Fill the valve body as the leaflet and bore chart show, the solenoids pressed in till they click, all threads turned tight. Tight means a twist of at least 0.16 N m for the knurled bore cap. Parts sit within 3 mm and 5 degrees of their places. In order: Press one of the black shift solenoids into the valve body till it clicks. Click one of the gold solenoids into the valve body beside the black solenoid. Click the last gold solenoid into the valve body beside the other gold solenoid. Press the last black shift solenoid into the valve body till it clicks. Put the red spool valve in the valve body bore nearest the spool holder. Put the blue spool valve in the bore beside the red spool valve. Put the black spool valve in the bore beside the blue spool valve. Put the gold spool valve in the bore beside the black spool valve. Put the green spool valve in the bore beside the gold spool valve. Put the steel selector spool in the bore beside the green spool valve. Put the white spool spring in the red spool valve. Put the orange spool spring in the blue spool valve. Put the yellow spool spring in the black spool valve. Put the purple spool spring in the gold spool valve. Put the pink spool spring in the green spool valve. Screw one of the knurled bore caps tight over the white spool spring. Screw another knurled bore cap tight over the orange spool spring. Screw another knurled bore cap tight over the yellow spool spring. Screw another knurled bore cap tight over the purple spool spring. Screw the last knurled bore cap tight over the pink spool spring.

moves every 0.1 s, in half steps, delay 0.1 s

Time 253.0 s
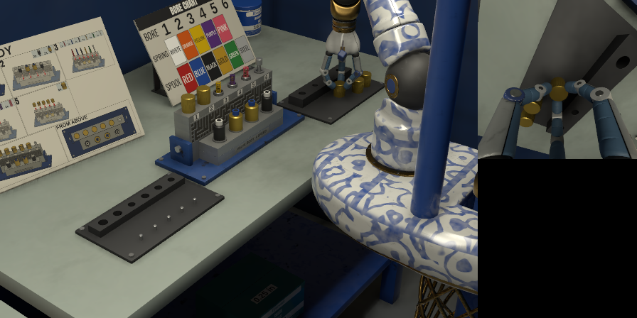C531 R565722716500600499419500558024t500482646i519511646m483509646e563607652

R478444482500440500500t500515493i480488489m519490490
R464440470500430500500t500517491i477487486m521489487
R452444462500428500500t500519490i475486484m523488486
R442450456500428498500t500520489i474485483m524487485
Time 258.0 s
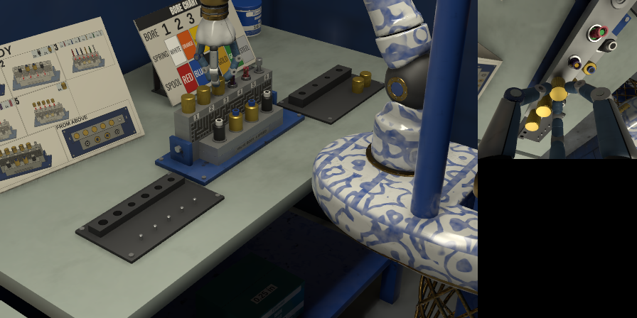C531 R487692657501600500582499442024t500482646i519511646m483510646e552592625

Rt501517492
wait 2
R502498498500500502500t501519490i472486483m525489485
Rt501519490
R502500498500500502500t501519490
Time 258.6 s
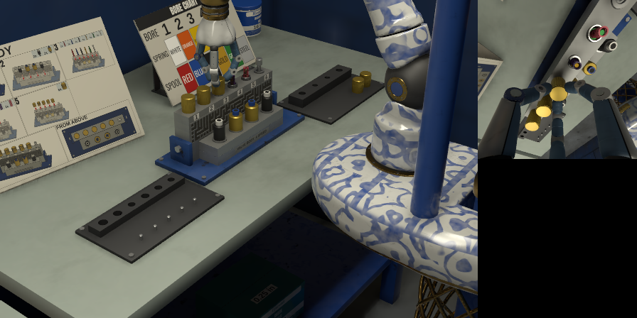C531 R487692657500600500582500442024t500482646i519511646m483510646e553592625

Rt501519490
hold
hold
R500500498498546500500
R500500498498592502500
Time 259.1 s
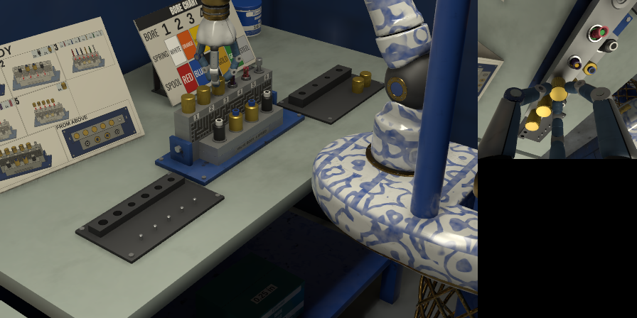C531 R487692657499600501582501442024t500482646i519511646m483510646e553591625

R500500498500606502500
R500498496500608502500
R500498496498608500500
R500500496498608500500t501519490i472488483m524487485
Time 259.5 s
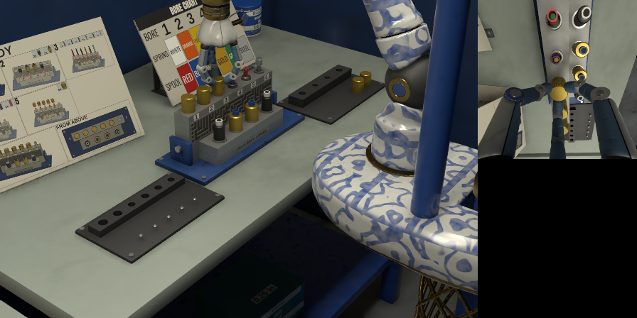C531 R487692657499600501510501401024t500482646i519510646m484511645e550591621

R500500496500608502500
R498498496500608502500
R498498494498606502500
R498498494498608502500
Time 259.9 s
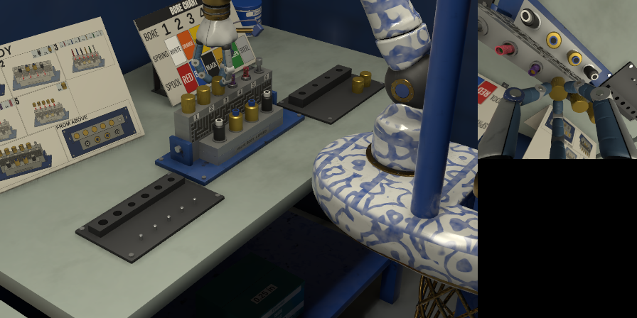C531 R487692657500600501435501424024t500481646i519509645m484511646e548591618

R496498496500608500500t501520490i472490484m524487485
R496498496500608500500e482502478
R496498496500608502500
R494498496500610502500
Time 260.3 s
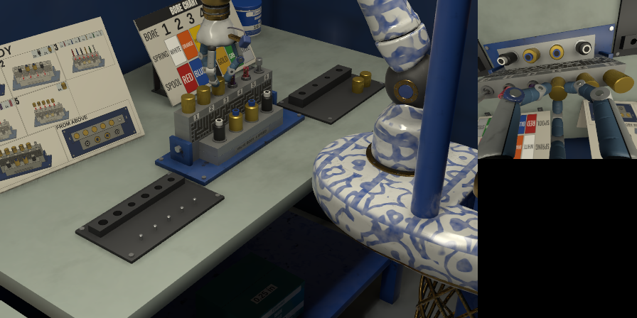C531 R488692657501600501400501496024t500481646i518510645m483510646e545591614

R494498496500610502500
R494498498500608502500
R494498498500606502500
R494498498500608502500
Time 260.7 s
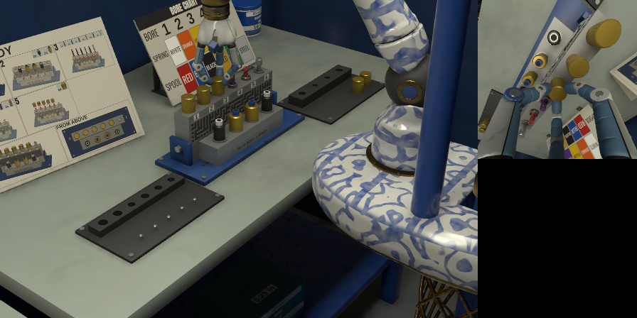C531 R487692657501600500429501570024t500481646i517511645m482509646e543592611

R496498498500610502500t501519490i475487484m527488483
R496498500500608502500
R496498500500608502500e482508478
R496498500500608500500
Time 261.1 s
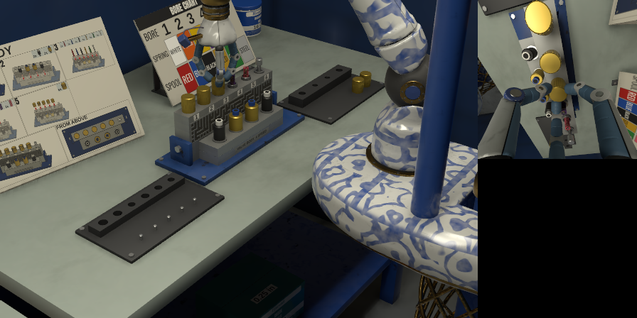C531 R487693656501600499504501600024t500482646i516512645m481509646e540593607

R496498498500606500500t501518491m528489483
R498498498500608502500
R498498498500608502500t501518491i476485485
R498498498500608500500
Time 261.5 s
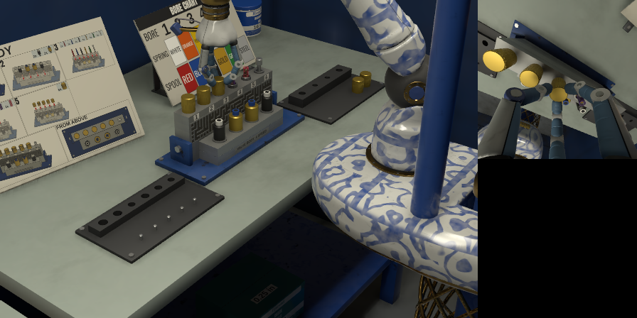C531 R487693657500600499576501565024t500483646i517512645m482511646e537594602

R498498498500606500500
R498498498498606500500t501517491i473487484m526486483
R500498498498606500500
R500500498500606500500e476516470
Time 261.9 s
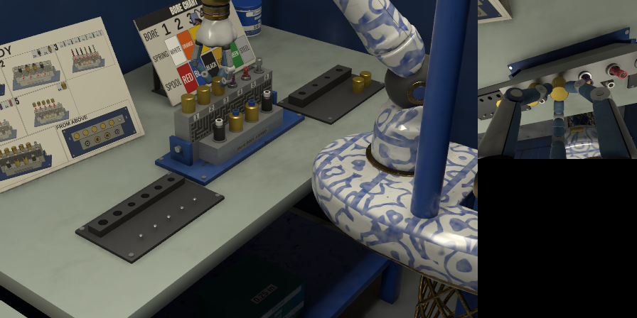C531 R487693657499600499599500489024t500483646i520510646m484512646e533597598

R500500496500606500500
R498498496498600500500
R498498496498562500500t501518491i471489483m523485484
R498498494498522500500
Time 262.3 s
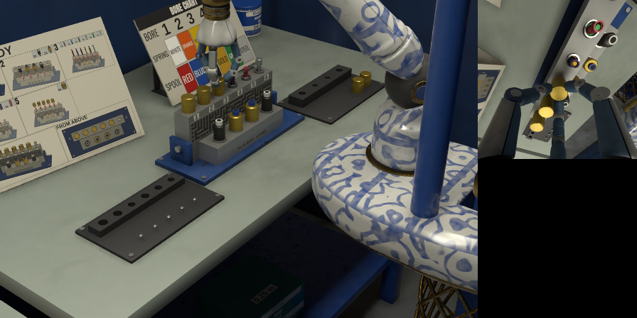C531 R487693657499600500570501428024t500482646i520510646m485512646e529600593

hold
hold
Rt501514493i478491488m518489489
R500494496500494500500t500505498i492497497m506496497
R500490496500474500500t500499500i500501500m499500500
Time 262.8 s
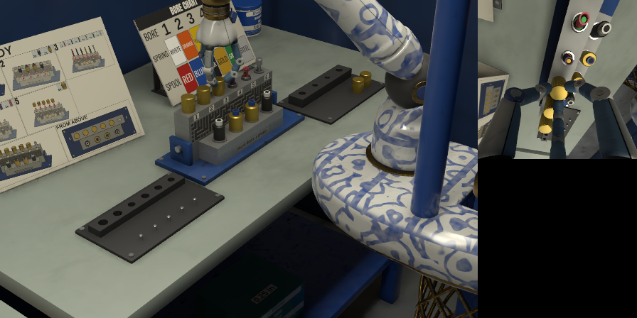C531 R487692657500600500562500422024t500482646i520510646m484511646e528600593

R500486496500448500500t500499500i501501500m499501500
R502486498500416500500t500499500m498502500
R502490500500394500500t500498499i501500499m497502500
R502494502500386500500t500495500i502502500m496502500
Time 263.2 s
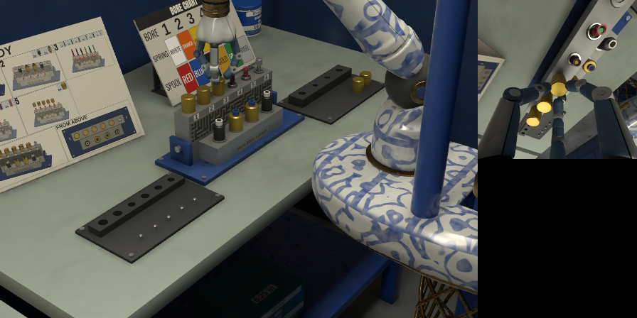C531 R487690656500600500592500461027t500480646i521511646m483512646e533596596

R502496502500384500500i501502500m496501500
R500498502500384500500t500497501m497500501
R500500500500384500500m498500501
R500500500500384500500t500499500
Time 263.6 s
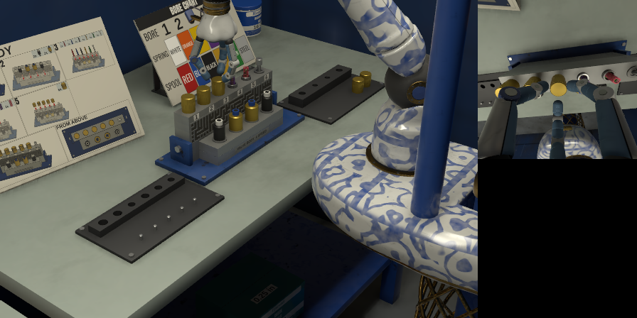C531 R487690657500600499588500547034t500475647i522513646m479513646e538593602

R502500500500386500500m499500500
R500498500500384500500
R500498500500384500500
R500500502500384500500
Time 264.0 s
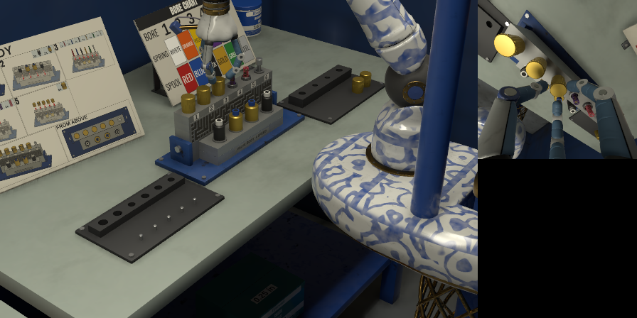C531 R487690657501600499519500598035t500474646i522513646m478513646e541592607

R502500502500384500500e510498512
R502500500500384500500
R500500498500386500500
R500500500502384500500
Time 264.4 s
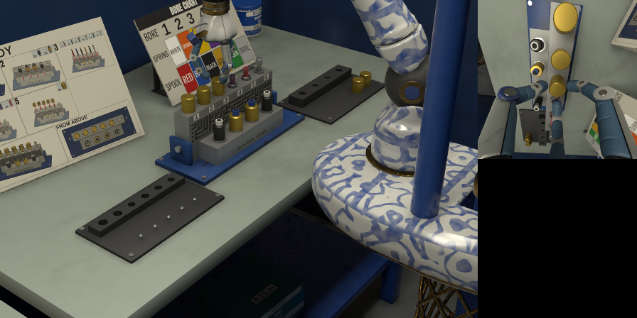C531 R487690656501600500436501577036t500474646i522513646m477513646e544591610

R500500502502382500500
R500498500500384498500
R500498500500384498500
R500500500500384500500
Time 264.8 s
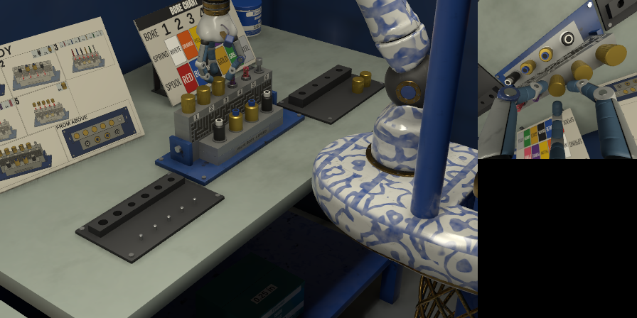C531 R487690657501600501400501498036t500474646i522513646m477513646e547590614

R500500500500384500500
R500500500500384498500
R500500500500384498500
R502504500500384500500
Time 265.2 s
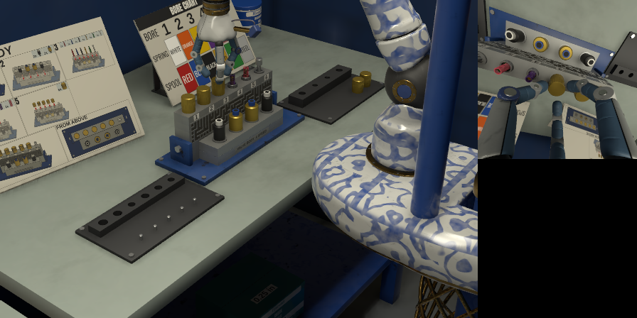C531 R487690657500600501430500428036t500474646i522513646m477513646e549590617

R502506500500384500500
R500506502500384500500
R500508500500384500500
R500508500500384500500
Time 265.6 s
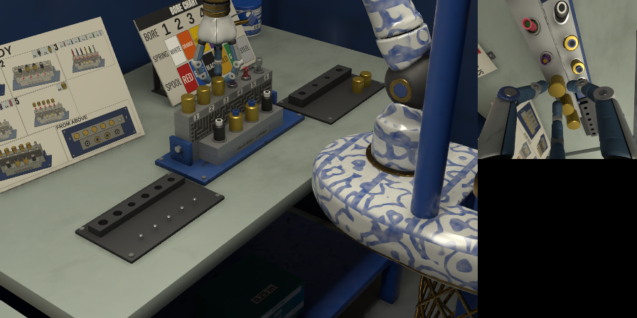C531 R487691657500600500523500403036t500474646i522513646m477513646e552591622

R500506500500390500500t500503500i499499500m502499500
R500504500500422500500t500505500i497498500m504498500
R502502500500460500500
R502500500500484500500t500505500i497498500m504498500
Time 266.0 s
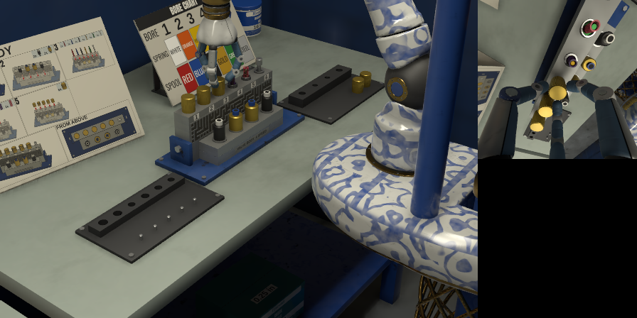C531 R487692657499600499577500437032t500477646i521512646m479512646e553591625

Rt500499500i496498500m504498500
R500500500m504498500
Rt500506498i495497498m506497498
Rt500515494i485492492m515491491
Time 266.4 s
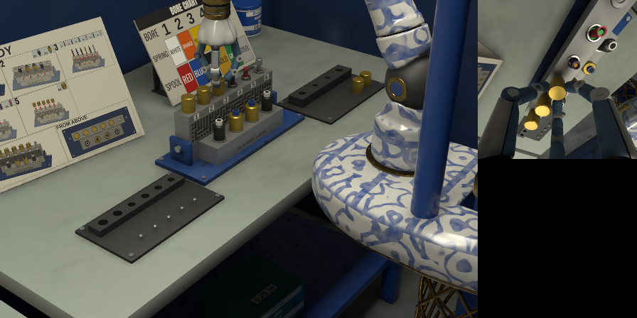C531 R487692657499600499582500442027t500478647i519511647m482510647e553591625

Rt500522490i476487485m524486484
Rt500522489i475486484m525485483
R500502500
hold
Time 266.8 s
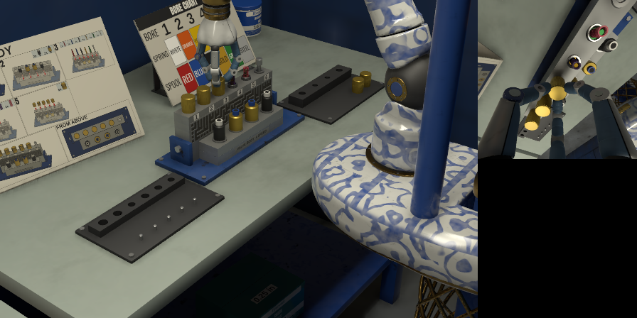C531 R487692657499600499582500442024t500480646i518511646m484510646e553592625

hold
R500500500500546500500e492498486
R500500500500592500500
R500500500500606502500
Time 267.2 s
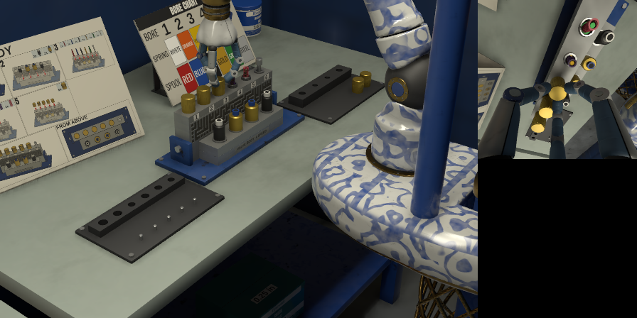C531 R487692657500600500558500418024t500480646i518511646m484510646e552591623

R500500500500608502500
R500500500500606500500
R500500500500606500500
R500500500500608500500
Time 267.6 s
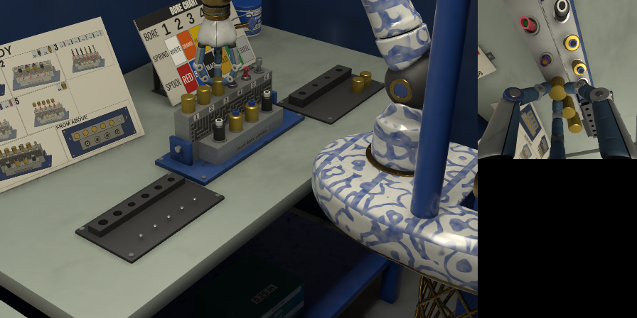C531 R487692657499600501479501402024t500480646i518511646m484510646e550591619

R500500498500606500500m524487484
R500500498500606502500
R500500498500608502500
R498500498498606500500e484502480
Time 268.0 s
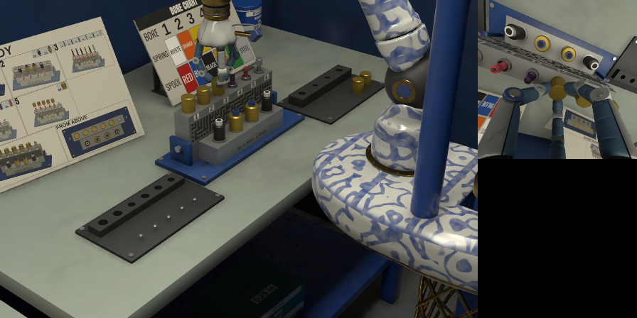C531 R487693657500600501420500440024t500480646i518510646m484510646e548591617

R498500498498606500500
R498500498500608502500
R498500498500606502500
R498498498500606500500
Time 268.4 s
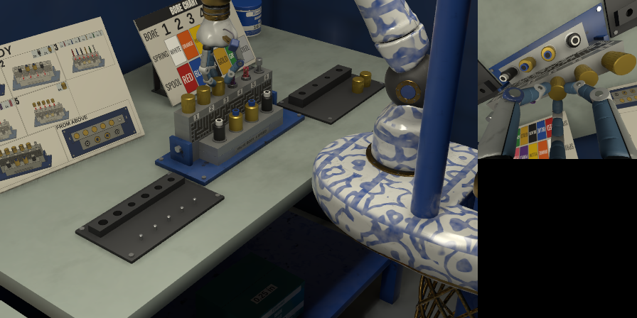C531 R487693657500600500404500528024t500480646i517511646m484510646e544591612

R496500498500606500500
R496500498500606502500
R496498498500606502500
R496498498500606500500
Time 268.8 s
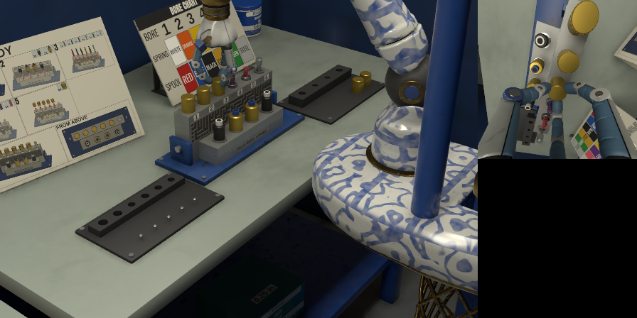C531 R487693657501600500454501589024t500480646i517511645m483510646e542592609

R496500498500606500500e482506476
R496500498500606502500
R496498498500606502500
R498498500500606502500
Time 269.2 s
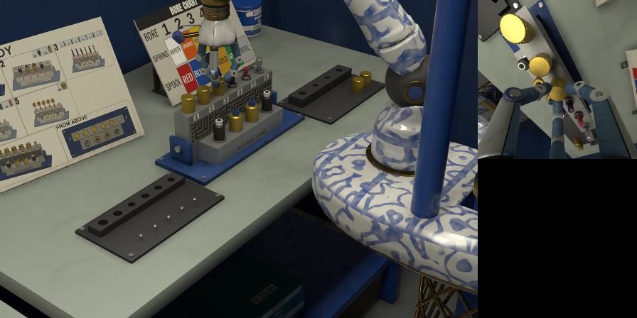C531 R487693657501600499534501594024t500481646i517511646m483511646e538593605

R498500500500606500500
R498500498500606500500
R498498498500606500500
R498498498500606500500e478514474
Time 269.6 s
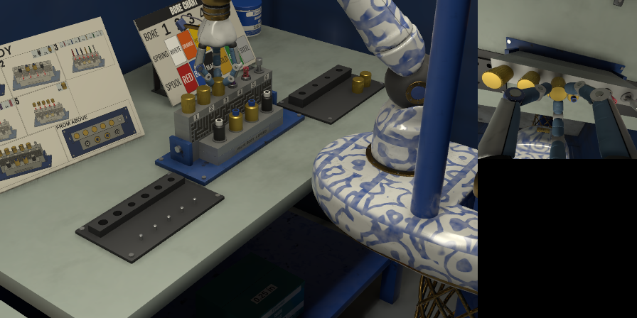C531 R487693657500600499592500539024t500481646i518512646m484511646e535595600

R498500498500606500500
R498500498500606500500
R498498498498606500500
R498498498498608500500
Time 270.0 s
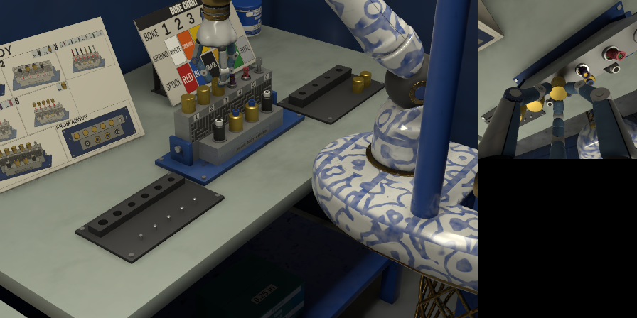C531 R487693657500600500595500470024t500481646i518511646m484511646e531598596

R498500498500600500500
R498498498500562500500
hold
Rt500520489i474487485m523486486
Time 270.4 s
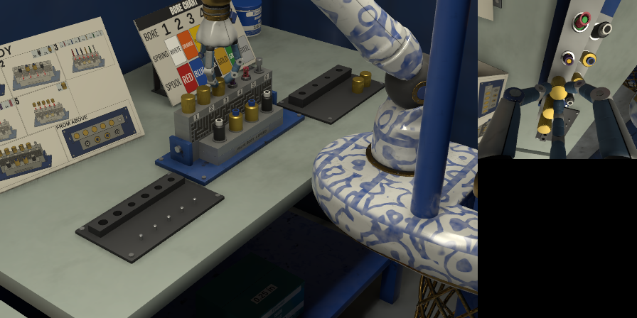C531 R487693657500600500562500422024t500481646i519511646m485511645e527601592

hold
Rt500516492i480490489m517489490
Rt500505498i493496497m506496497
R500494496500494500500t500499500i500499500m499500500
R500492498500474500500t500499500i501500500m499501500
R500490500500448500500t500499500i500501500m498501500
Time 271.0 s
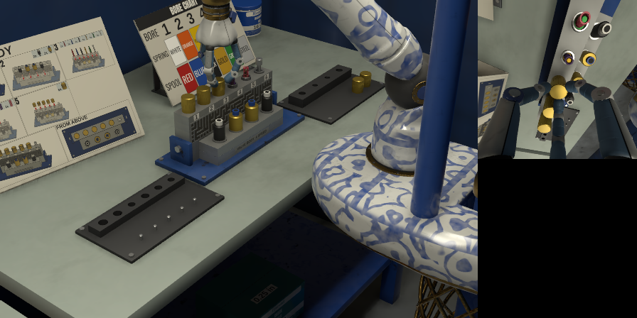C531 R487692657500600500569500427028t500479647i521512647m484512646e528600592

R502490500500418500500t500498499i501501499m498502499
R502492502500396500500t500497500i502501499m497502500
R500494502500386500500t500496500i501501500m496501500e522484522
R500498500500384500500m496500501
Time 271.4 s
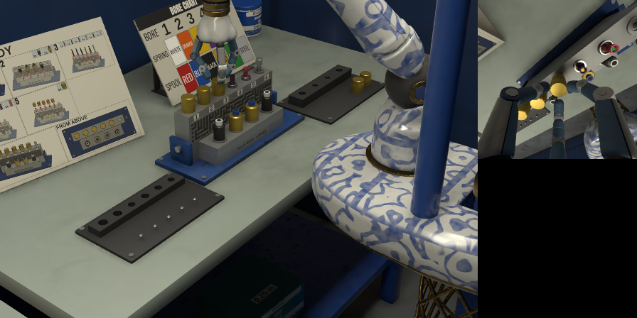C531 R487690657500600499600500492032t500476646i522513646m481514646e533597597

R500500500500382500500
R502500502500384500500t500499500
R500498502500384502500m499500500
R500498500500384500500m499500500
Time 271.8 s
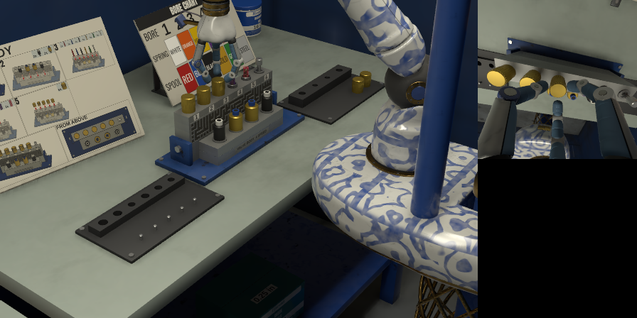C531 R487690657500600499576500565035t500475646i522513646m479513646e536594601

R502500500502386500500
R500500500500384500500
R500498500500384500500
R500500500500386500500
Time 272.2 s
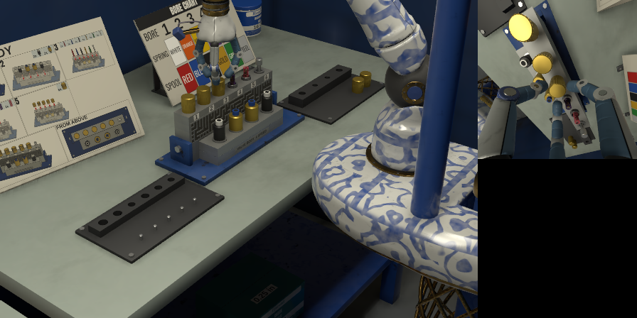C531 R487690657501600500485500599035t500474646i522513646m478513646e541592607

R502500500500386500500
R500500500500384500500
R500500500502384500500e508498512
R500500500502386500500
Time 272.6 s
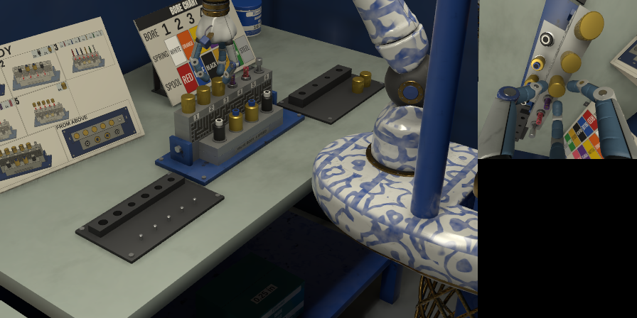C531 R487690657500600500420500560035t500474646i522513646m478513646e544591610

R500498500500384498500
R502498502500384498500
R500500500500384500500
R500500500500384500500
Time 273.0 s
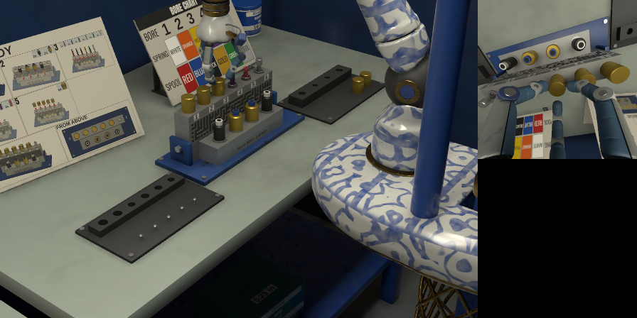C531 R487690657500600501403500476035t500474646i522513646m478513646e546591613

R500500500500384498500
R500500500502384498500
R502504500500386500500
R502506500500386500500
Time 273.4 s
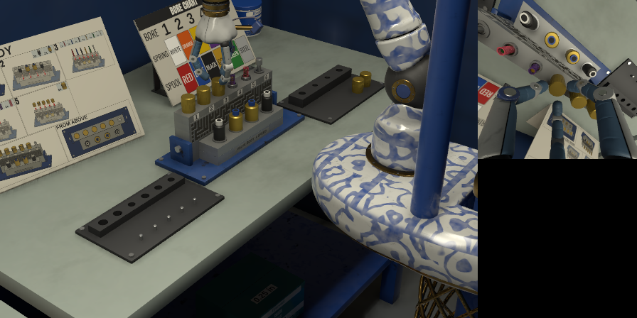C531 R487691657500600501468500405035t500474646i522513646m478513646e550590618

R500508502500384500500
R500508500500384500500
R500508500500384500500
R502506500500390498500t500502500i498498500m502499500e504502514
